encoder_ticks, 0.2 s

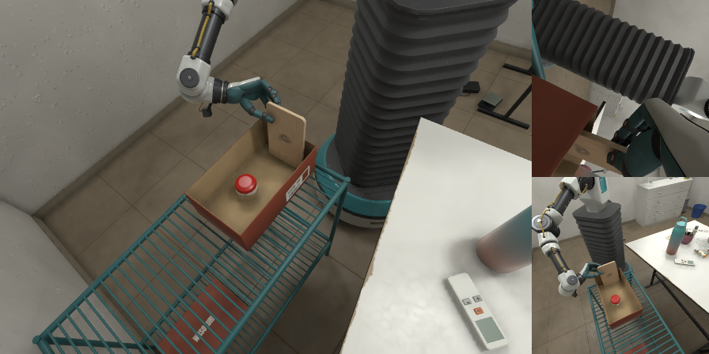R joints -21 68 60 145 -103 154, 220 -470 163, 68 66 -32, -71 71 -4, 3, tips 15 24 124, 20 41 122, 5 43 123, -12 47 121, -28 48 109. Torso joints 395. Camera 774 -502 728, -54 -2 -84, 11 99 -10
1813,2827,2730,3701,879,3798,3,15,24,124,20,41,122,5,43,123,-12,47,121,-28,48,109,395

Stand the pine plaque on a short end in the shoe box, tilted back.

1825,2816,2723,3686,875,3799,0,16,62,109,17,18,106,5,32,116,-12,47,121,-28,48,109,395
